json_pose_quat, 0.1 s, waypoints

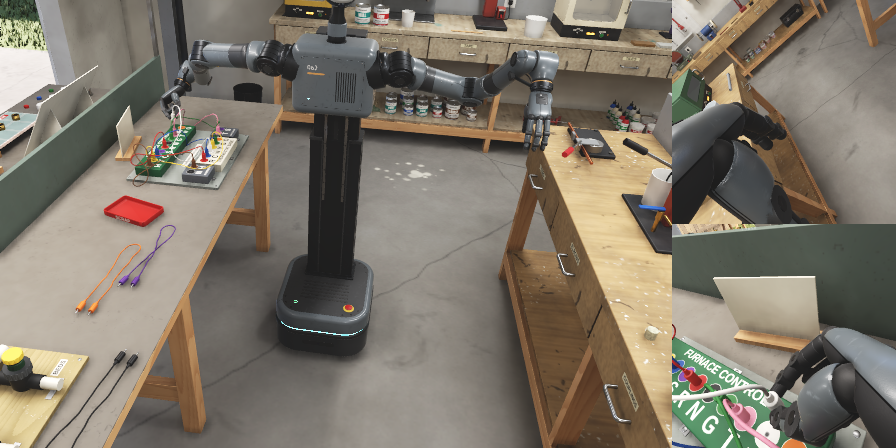R -114 -699 103, 63 35 -69, 33 -93 -17, 0, tips 14 35 123, 24 58 124, 6 45 63, -14 43 56. L 332 635 359, 0 0 -100, -100 0 0, 96, tips 17 13 122, 29 -106 123, 6 -107 125, -18 -107 121. Base. Camera 1933 233 1057, -82 -9 -56, -14 99 5
{"right": {"position": [-0.114, -0.699, 0.103], "rotation": [0.144, -0.912, -0.122, -0.363], "gripper": 0.000, "thumb": [0.014, 0.035, 0.123], "index": [0.024, 0.058, 0.124], "middle": [0.006, 0.045, 0.063], "ring": [-0.014, 0.043, 0.056]}, "left": {"position": [0.332, 0.635, 0.359], "rotation": [0.000, 0.707, -0.707, 0.000], "gripper": 0.096, "thumb": [0.017, 0.013, 0.122], "index": [0.029, -0.106, 0.123], "middle": [0.006, -0.107, 0.125], "ring": [-0.018, -0.107, 0.121]}, "base": [0.000, 0.000, 0.000]}

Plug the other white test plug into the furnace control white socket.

{"right": {"position": [-0.114, -0.699, 0.096], "rotation": [0.140, -0.914, -0.127, -0.360], "gripper": 0.001, "thumb": [0.019, 0.053, 0.117], "index": [0.023, 0.041, 0.117], "middle": [0.006, 0.045, 0.064], "ring": [-0.013, 0.042, 0.056]}, "base": [0.001, 0.000, 0.000]}
